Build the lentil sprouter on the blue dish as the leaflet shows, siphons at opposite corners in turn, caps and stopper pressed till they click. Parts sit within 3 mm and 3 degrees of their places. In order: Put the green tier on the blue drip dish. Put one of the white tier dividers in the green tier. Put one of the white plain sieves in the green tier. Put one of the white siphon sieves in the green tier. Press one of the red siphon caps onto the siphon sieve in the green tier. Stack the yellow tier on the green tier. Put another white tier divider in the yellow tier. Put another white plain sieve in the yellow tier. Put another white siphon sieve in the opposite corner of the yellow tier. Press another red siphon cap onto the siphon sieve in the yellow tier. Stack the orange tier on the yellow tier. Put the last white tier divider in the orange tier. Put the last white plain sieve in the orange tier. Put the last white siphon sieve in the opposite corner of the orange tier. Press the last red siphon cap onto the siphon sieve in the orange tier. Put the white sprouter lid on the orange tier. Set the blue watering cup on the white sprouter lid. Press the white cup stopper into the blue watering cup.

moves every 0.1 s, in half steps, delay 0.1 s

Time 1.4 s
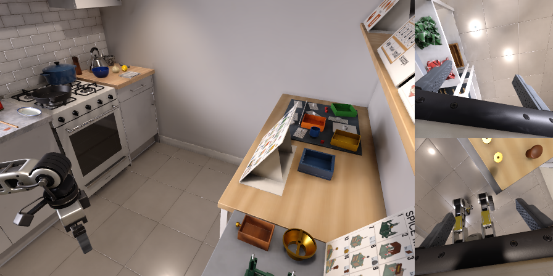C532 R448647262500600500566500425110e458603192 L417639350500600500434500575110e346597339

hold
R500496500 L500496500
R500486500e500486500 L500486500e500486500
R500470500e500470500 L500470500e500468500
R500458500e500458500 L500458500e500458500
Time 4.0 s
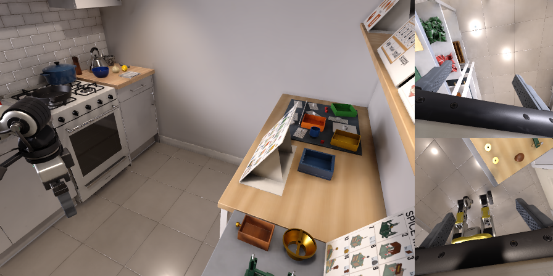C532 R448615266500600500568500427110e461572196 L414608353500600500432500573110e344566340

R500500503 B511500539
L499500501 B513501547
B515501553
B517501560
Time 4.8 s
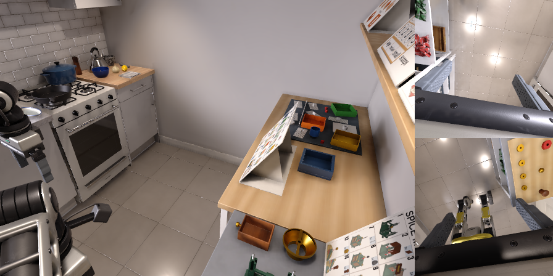C532 R440615309500600500589500455110e476572248 L378608379500600500411500545110e317566342

B522502580
B523502581
B523502581
B522502579
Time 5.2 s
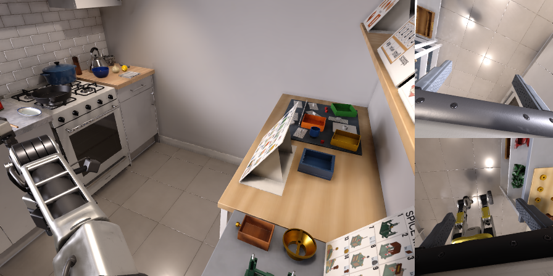C532 R426615336500600500598500478110e476572286 L348608388500600500402500522110e298566338

B521501577
L500500498 B520501574
B519501570
B518501565
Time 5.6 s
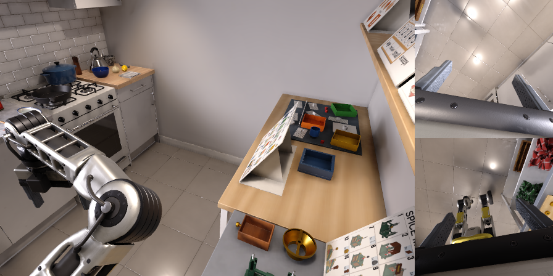C532 R405615359500600500600500503110e467572319 L317608390500600500400500497110e283566330

B517501559
B515501552
B513501545
L502500500 B510500537
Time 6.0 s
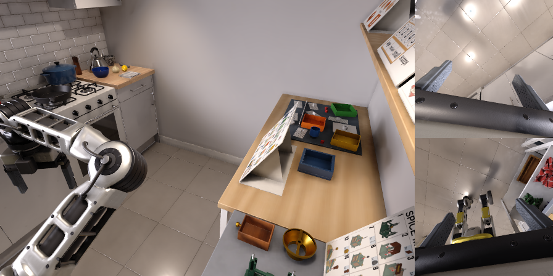C532 R389615371501600500598499519110e457572342 L298608388500600500402500481110e273566322

B507500528
R502500498 B505500519
B503500510
R502500500 L502498500
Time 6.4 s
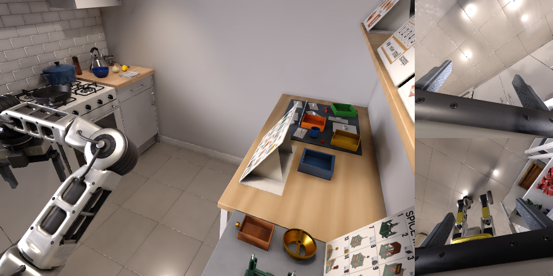C532 R384615374501600500597499524110e452572350 L292608386500600500403500477110e269566319

B503500499
B507500498
R500500502 B511500497
B515500496
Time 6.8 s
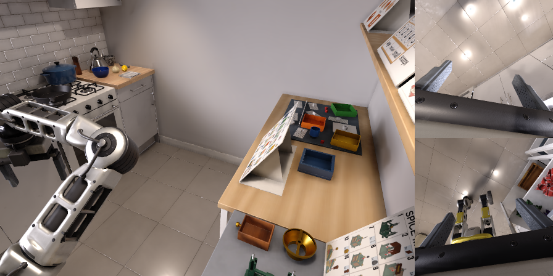C532 R385615376500600500597500523110e452572352 L292608389500600500403500477110e269566322

B518500495
B521500494
L500502502 B524500493
B528500493
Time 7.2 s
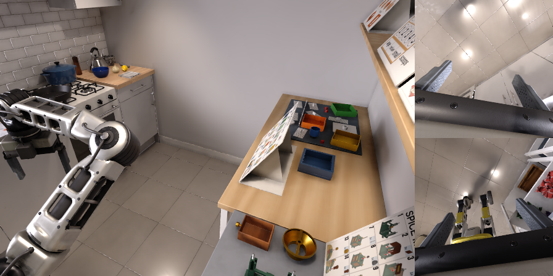C532 R384615386500600500598500521110e451572359 L292608401500600500402500479110e268566333

B531500492
B535499491
B538499489
B541500488
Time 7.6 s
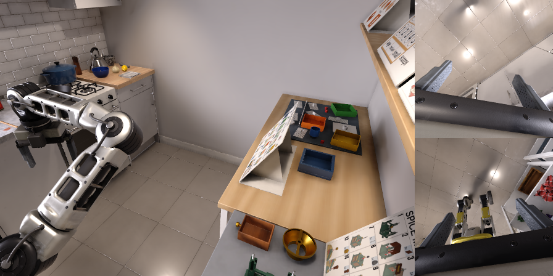C532 R384615398500600500598500518110e450572372 L293608416500600500402500482110e267566350

B543500488
B546499488
B549499487
B552499485
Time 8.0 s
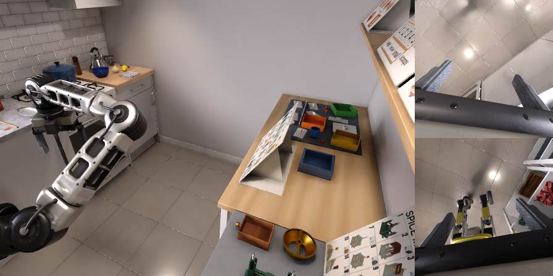C532 R385615420500600500599500514110e450572388 L294608442500600500401500486110e265566374

B555500485
R500500500 B557500484
B559499484
B562499483
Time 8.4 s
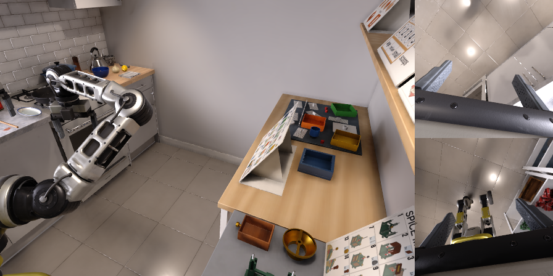C532 R386615440500600500600500510110e450572408 L296608466500600500400500490110e265566402

B564499482
B565499482
B567499482
B569499481
